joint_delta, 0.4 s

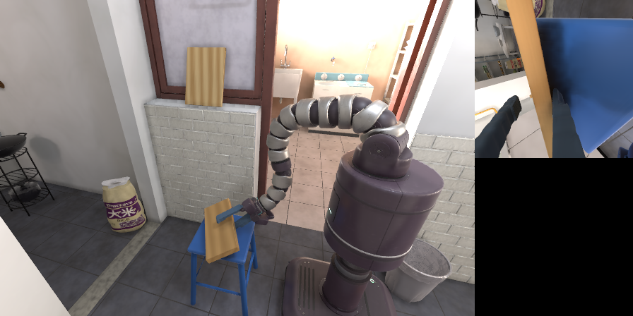R joints 27 34 -2 25 -43 -23 -106, 572 4 484, 71 39 -58, -53 -25 -81, 78. Torso joints 120. Camera 301 738 1319, 25 -84 -48, -96 -28 -1

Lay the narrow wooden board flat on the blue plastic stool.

R514496521519501497430500
